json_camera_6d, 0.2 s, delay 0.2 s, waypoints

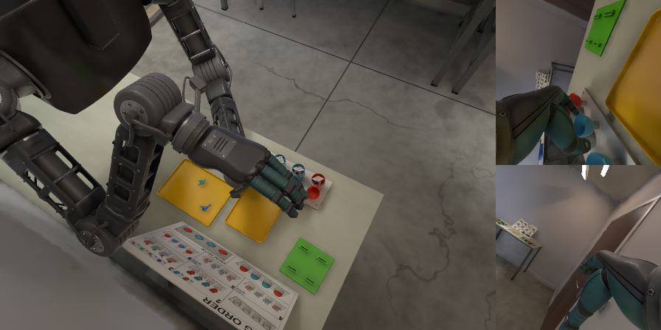R 36 37 511, 49 61 63, 70 16 -70, 96, tips 15 -12 123, 21 106 124, 4 106 125, -13 107 122. L 136 54 1015, 38 -14 91, -84 -47 28, 33, tips 15 -13 124, 15 -80 125, 7 -43 74, -10 -40 66. Base. Camera 995, -7 -45 -89
{"right": {"position": [0.036, 0.037, 0.511], "rotation": [0.526, -0.777, 0.345, 0.698, 0.162, -0.698], "gripper": 0.096, "thumb": [0.015, -0.012, 0.123], "index": [0.021, 0.106, 0.124], "middle": [0.004, 0.106, 0.125], "ring": [-0.013, 0.107, 0.122]}, "left": {"position": [0.136, 0.054, 1.015], "rotation": [-0.391, 0.873, 0.292, -0.837, -0.469, 0.280], "gripper": 0.033, "thumb": [0.015, -0.013, 0.124], "index": [0.015, -0.080, 0.125], "middle": [0.007, -0.043, 0.074], "ring": [-0.010, -0.040, 0.066]}, "base": [0.000, 0.000, 0.000]}

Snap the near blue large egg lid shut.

{"right": {"position": [0.036, 0.036, 0.511], "rotation": [0.526, -0.777, 0.346, 0.698, 0.162, -0.698], "gripper": 0.096, "thumb": [0.015, -0.012, 0.123], "index": [0.021, 0.106, 0.124], "middle": [0.004, 0.106, 0.125], "ring": [-0.013, 0.107, 0.122]}, "left": {"position": [0.137, 0.055, 1.016], "rotation": [-0.391, 0.873, 0.291, -0.837, -0.469, 0.281], "gripper": 0.026, "thumb": [0.015, -0.018, 0.124], "index": [0.015, -0.075, 0.125], "middle": [0.007, -0.044, 0.073], "ring": [-0.010, -0.040, 0.065]}, "base": [0.001, 0.000, 0.000]}
